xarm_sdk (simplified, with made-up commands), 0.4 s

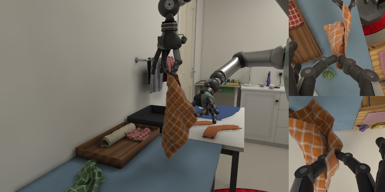R 452 32 211, 12 91 -39, -99 13 0, 0, tips 0 -11 146, 23 77 145, 0 3 148, -23 89 140. L 535 130 394, -3 -6 -100, -90 44 0, 0, tips 0 11 146, 23 -78 145, 0 -6 147, -23 -77 145. Camera 283 869 448, 43 -88 -19, -90 -44 0
right.set_servo_cartesian([452.1, 31.8, 211.1, 179.7, 67.0, -97.8])
right.set_gripper_position(0)
right.move_thumb(0.0, -11.2, 145.8)
right.move_index(23.0, 77.4, 145.0)
right.move_middle(0.0, 3.1, 147.8)
right.move_ring(-23.0, 88.5, 140.4)
left.set_servo_cartesian([535.2, 129.5, 393.8, -179.8, -4.1, -116.3])
left.set_gripper_position(0)
left.move_thumb(0.0, 10.7, 145.6)
left.move_index(23.0, -77.9, 144.8)
left.move_middle(0.0, -6.5, 147.4)
left.move_ring(-23.0, -77.5, 145.0)

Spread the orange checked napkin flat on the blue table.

right.set_servo_cartesian([446.8, 15.1, 223.4, 178.1, 60.9, -97.8])
right.move_thumb(0.0, 1.2, 139.5)
right.move_index(23.0, 77.5, 144.9)
right.move_middle(0.0, -16.0, 137.5)
right.move_ring(-23.0, 89.4, 139.6)
left.set_servo_cartesian([521.1, 137.6, 386.2, -179.1, -3.0, -131.2])
left.move_thumb(0.0, -1.1, 140.5)
left.move_index(23.0, -78.2, 144.8)
left.move_middle(0.0, 12.0, 138.2)
left.move_ring(-23.0, -77.3, 145.0)
